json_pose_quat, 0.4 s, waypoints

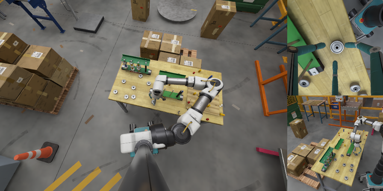R 357 -164 57, 0 0 -100, -25 97 0, 61, tips 0 -37 199, 32 19 200, -32 18 199. Base. Camera 43 -16 1048, 36 -4 -93, -13 -99 0
{"arm": {"position": [0.357, -0.164, 0.057], "rotation": [0.001, -0.126, 0.992, 0.000], "gripper": 0.061, "thumb": [0.000, -0.037, 0.199], "index": [0.032, 0.019, 0.200], "middle": [-0.032, 0.018, 0.199]}, "base": [0.000, 0.000, 0.000]}

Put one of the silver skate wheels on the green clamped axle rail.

{"arm": {"position": [0.355, -0.157, 0.049], "rotation": [0.003, -0.128, 0.992, 0.003], "gripper": 0.062, "index": [0.033, 0.019, 0.200], "middle": [-0.032, 0.019, 0.199]}, "base": [0.000, 0.001, 0.000]}
